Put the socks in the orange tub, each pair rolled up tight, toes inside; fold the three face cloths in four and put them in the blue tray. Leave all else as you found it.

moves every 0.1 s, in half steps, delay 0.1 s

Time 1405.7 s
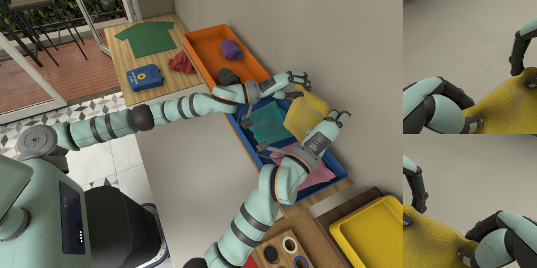C559 R580590316564535568535407515005t516535602i518553606m504554605e503633234 L571590338594534499466593485005t516466603i517448606m503449605e456629344

B501499500
B507494500
B517487500
B524483500
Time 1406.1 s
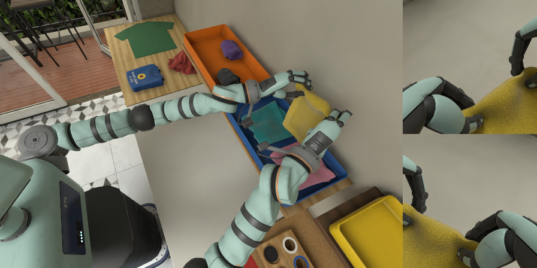C559 R581589316564535568534407515005t516535602i518553606m504554605e504633234 L572589338594534499467593485005t516466603i517448606m503449605e457629344

B522485500
B512491500
R484490501500500497500
hold
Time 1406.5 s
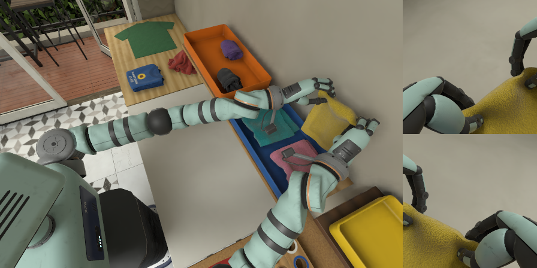C559 R596592313564536568536408515005t516535602i518553606m504554605e514633232 L587592335593536499465592486005t516466603i517448606m503449605e467629341

L469482504499500499500
hold
hold
hold
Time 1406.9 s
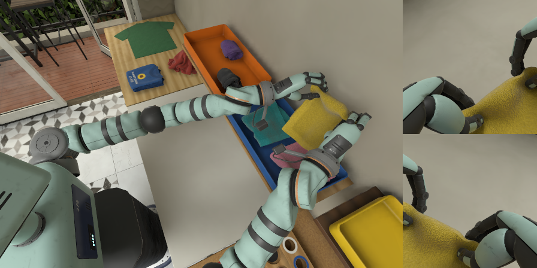C559 R590589314565534568534407515005t516535602i518553606m504554605e514633232 L580589336594534499466593485005t516466603i517448606m503449605e467629342

hold
hold
hold
hold
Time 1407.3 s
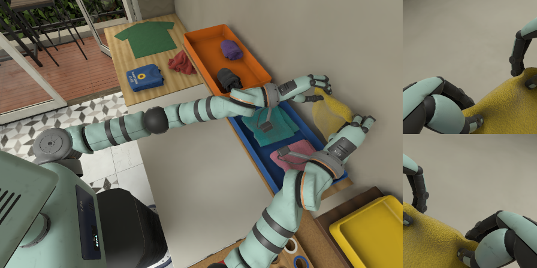C559 R592590314564535568534407515005t516535602i518553606m504554605e514633232 L583590336594535499465593485005t516466603i517448606m503449605e467629342

hold
hold
hold
hold
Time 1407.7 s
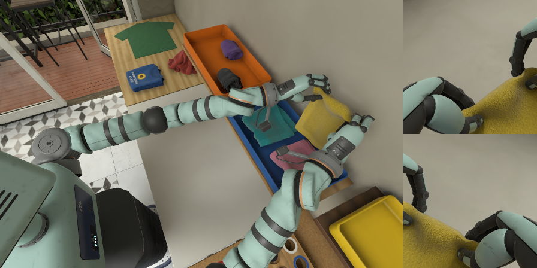C559 R592590314564535568534407515005t516535602i518553606m504554605e514633232 L582590336594535499465593485005t516466603i517448606m503449605e467629342

hold
hold
hold
hold
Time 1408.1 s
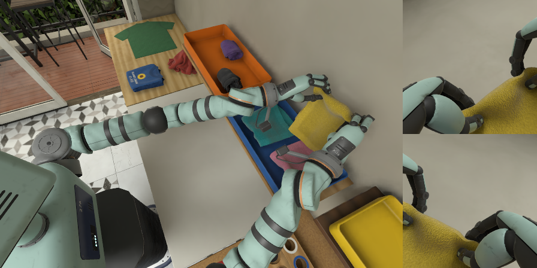C559 R591590314564535568534407515005t516535602i518553606m504554605e514633232 L582590336594535499465593485005t516466603i517448606m503449605e467629342

hold
hold
hold
hold
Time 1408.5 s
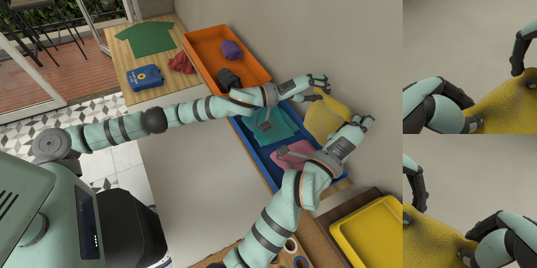C559 R592590314564535568534407515005t516535602i518553606m504554605e514633232 L582590336594535499465593485005t516466603i517448606m503449605e467629342

hold
hold
hold
hold
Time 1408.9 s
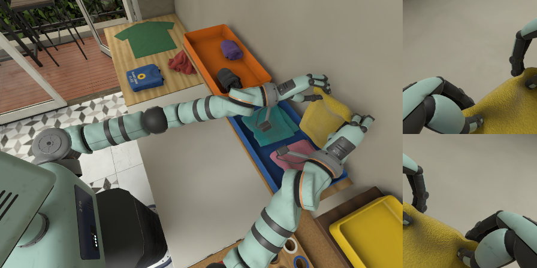C559 R591590314564535568534407515005t516535602i518553606m504554605e514633232 L582590336594535499465593485005t516466603i517448606m503449605e467629342

hold
hold
hold
hold
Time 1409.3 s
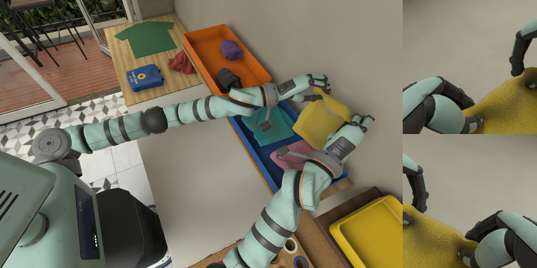C559 R591590314564535568534407515005t516535602i518553606m504554605e514633232 L582590336594535499465593485005t516466603i517448606m503449605e467629342

hold
hold
hold
hold
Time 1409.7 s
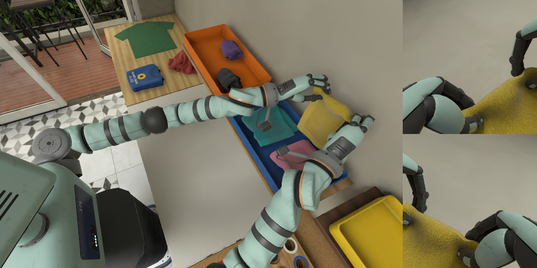C559 R591590314564535568534407515005t516535602i518553606m504554605e514633232 L582590336594535499465593485005t516466603i517448606m503449605e467629342

hold
hold
hold
hold
